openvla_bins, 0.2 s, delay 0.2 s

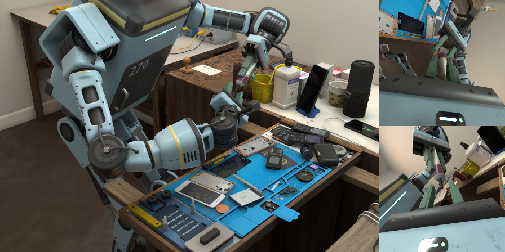R 136 -106 1360, 21 -59 78, 69 65 31, 35. L 165 -151 1374, -47 82 -32, -34 -51 -79, 20. Base. Camera 1535, 0 -88 -47

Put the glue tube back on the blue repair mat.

128 127 128 98 160 109 88 128 128 128 128 128 128 36 128 128 128
